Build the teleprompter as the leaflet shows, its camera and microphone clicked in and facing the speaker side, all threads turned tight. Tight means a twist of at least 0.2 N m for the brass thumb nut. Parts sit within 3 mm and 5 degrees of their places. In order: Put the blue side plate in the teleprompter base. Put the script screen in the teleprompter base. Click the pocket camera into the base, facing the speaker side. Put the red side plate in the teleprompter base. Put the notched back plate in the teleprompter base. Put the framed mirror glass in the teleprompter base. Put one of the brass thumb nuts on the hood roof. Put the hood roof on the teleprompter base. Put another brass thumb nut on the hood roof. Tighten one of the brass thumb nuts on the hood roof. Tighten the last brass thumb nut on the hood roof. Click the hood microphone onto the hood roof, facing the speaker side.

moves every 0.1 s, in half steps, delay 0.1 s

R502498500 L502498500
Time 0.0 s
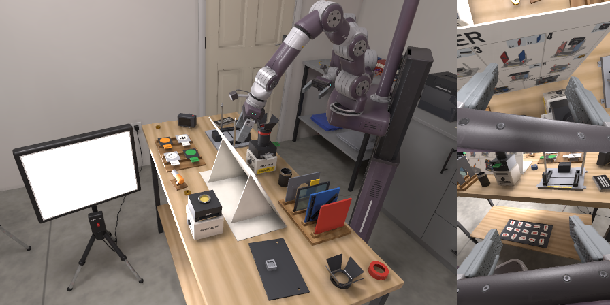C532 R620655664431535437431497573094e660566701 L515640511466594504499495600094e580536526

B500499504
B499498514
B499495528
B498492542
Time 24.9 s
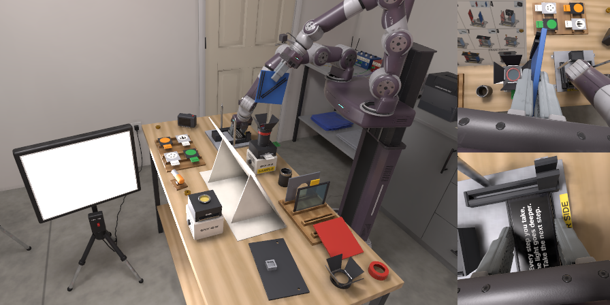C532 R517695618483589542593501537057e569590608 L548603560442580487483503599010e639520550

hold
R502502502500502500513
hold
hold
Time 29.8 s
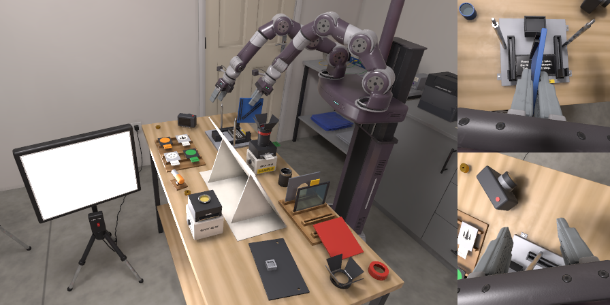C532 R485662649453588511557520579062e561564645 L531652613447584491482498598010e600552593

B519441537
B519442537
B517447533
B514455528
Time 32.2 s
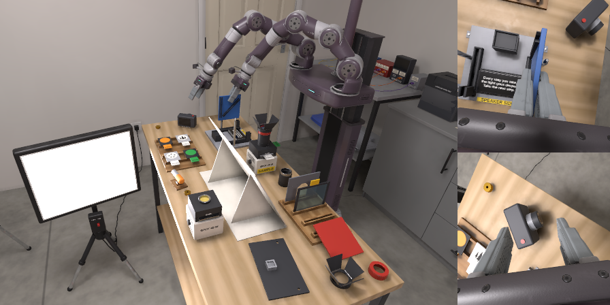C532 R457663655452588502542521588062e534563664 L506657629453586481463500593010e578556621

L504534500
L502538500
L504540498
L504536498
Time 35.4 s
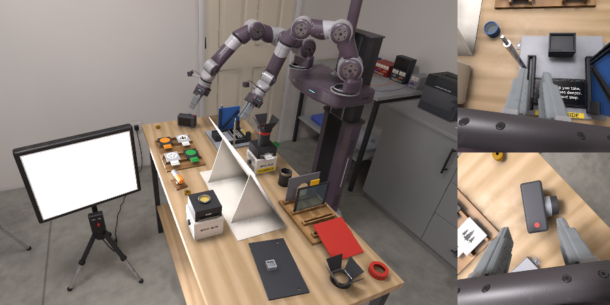C532 R458667640459591509522500598062e533572653 L521667602446577466472522593019e583561613

hold
L502498500
hold
R504498498
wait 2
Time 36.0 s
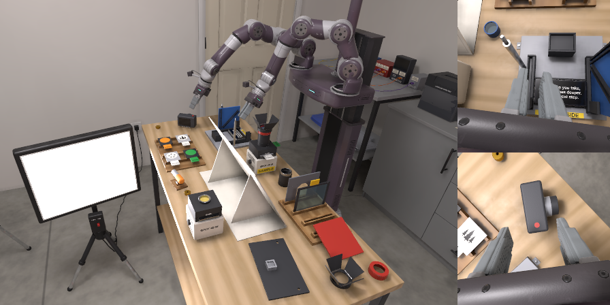C532 R458667640459591509522500598062e533572653 L521667602447577466472522593019e583561613

hold
R498508502
R494520504
R488538507500500502500
R482548507500502502500
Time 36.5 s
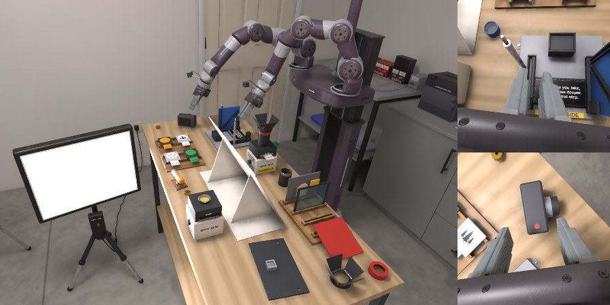C532 R457669640459591509522500598062e533574653 L521667602447577466472522593019e583560613

R482550507
R484546507
R486538505500500502500
R488530503
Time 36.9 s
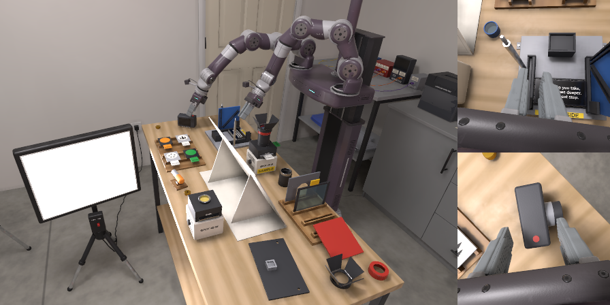C532 R453681642459591510523500597062e529588654 L521667602447577466472522593019e583560613

R492520501
R496512500
R498504500
hold
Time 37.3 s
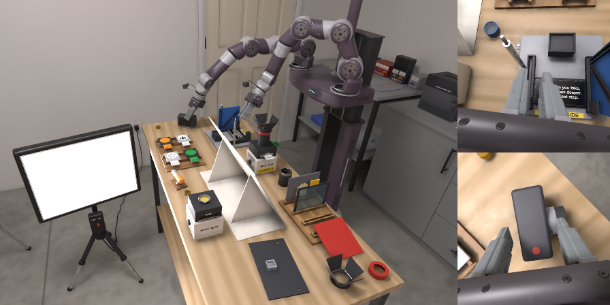C532 R451685642458590510523500597062e529593654 L521667602447577466472522593019e583560613

hold
hold
R502496500500500500460
R502496500500500500460
R504498500500500500460
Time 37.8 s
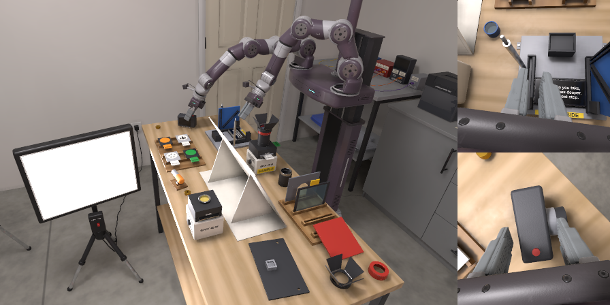C532 R451685642458590510523500597060e529594655 L521667602447577466472522593019e583560613

R504498500500500500490
R504492500500500500490 L512496497
R504484502500500500490 L525494492498500496500
R505470514500506500500 L551488482493502488500
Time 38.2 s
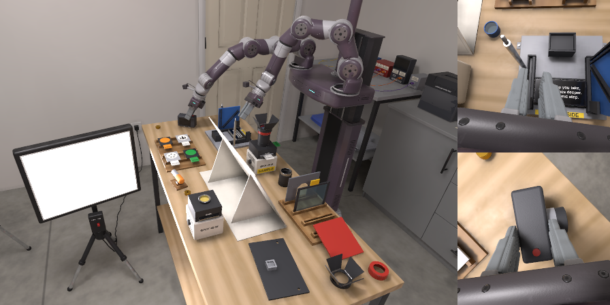C532 R451685642459590510523500597042e529593655 L522667602447577466472522593019e583560613

R509460535498514498500 L576482474491502483500
R514458561498522496500 L596478465488502479500
R519464589498532496500 L605476458488502475500
R522470605498538494500 L605478450488504475500
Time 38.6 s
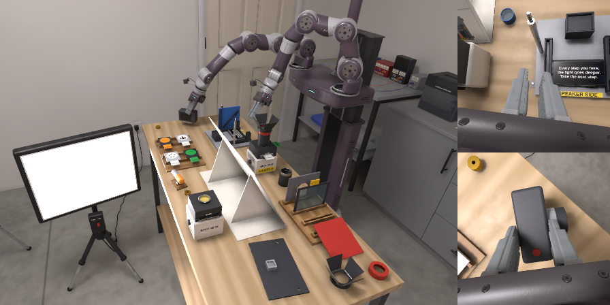C532 R453678651462591513534501594042e528582660 L539663596456581461477532592019e590550611

R522476613498542494500 L600482441488504475500
R522476615498546494500 L589488427488506479500
R524478615500548496500 L578492414491508483500
R524476615502550496500 L565498405493510486500
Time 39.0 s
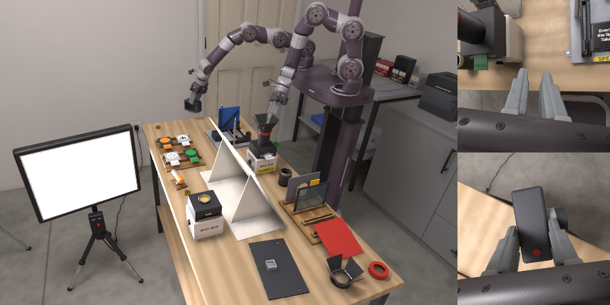C532 R456674672470593520558501581042e528577669 L556660585467584457486541590019e595545606

R524476613502550498500 L551502402495510490500
R524476613504550500500 L535506397498512496500
R524478613506548500500 L516510395498512502500
R522476607506544502500 L501514398498512506500
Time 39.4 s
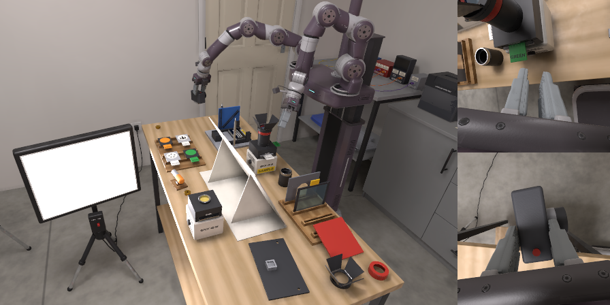C532 R462670697481594530583500555042e527573680 L566661565469585457496544590019e601544591

R522478605506542502500 L489516399501512508500e513528427
R520478603506540504500e500504526 L485518403501512508500e511532433
R519480595508536503500 L483516409501512508500
R516480581506528504500 L486512423499510508500
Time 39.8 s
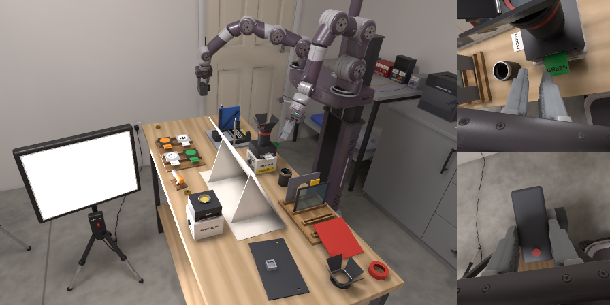C532 R466666719491592538596499527042e528573690 L564665545461584462502543590019e605550577

R512486557504520502500 L492510444498508506500
R508490531504512502500 L496506466
R505494512 L499502484
L502498494
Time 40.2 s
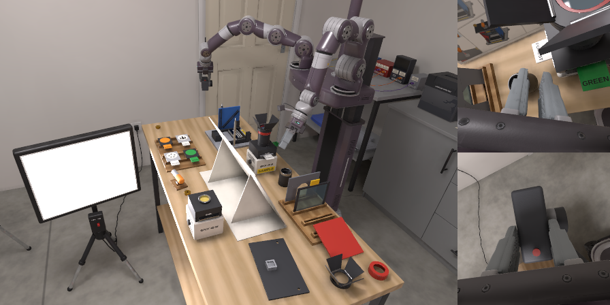C532 R469664732496591542599500511042e528574696 L561667533456582464506543590019e606555569

hold
hold
B497502500
B490508500
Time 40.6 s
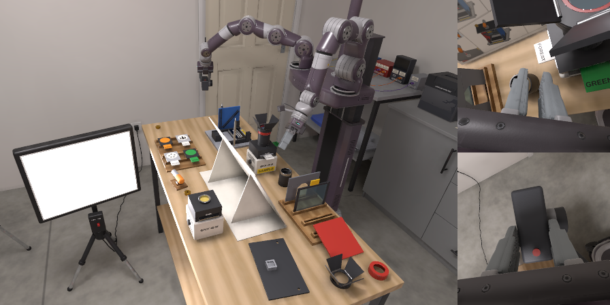C532 R469664732495591542599500511042e528574696 L561667532456582464506543590019e606555569

B479517501
B469525501
B460532502
B455537502
